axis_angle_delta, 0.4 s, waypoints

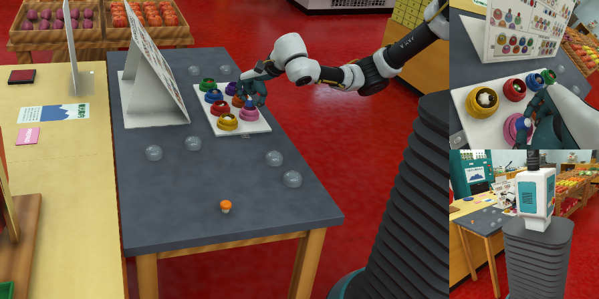R 413 -483 881, 0 0 -100, 36 -93 1, 11, tips 17 28 107, 17 64 109, 6 45 63, -10 43 56, -22 42 51. Base. Camera 1009 501 1463, -39 -74 -55, -90 44 5

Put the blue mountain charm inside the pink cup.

position: -1.2 -1.6 0.1; rotation: 0.08 -0.01 1.00 1.0; gripper: 0.0; thumb: 0.0 0.4 -0.2; index: 0.1 -0.6 -0.3; middle: 0.0 -0.1 0.0; ring: 0.0 0.0 0.0; little: 0.0 0.0 0.0
base: 0.0 0.0 0.0
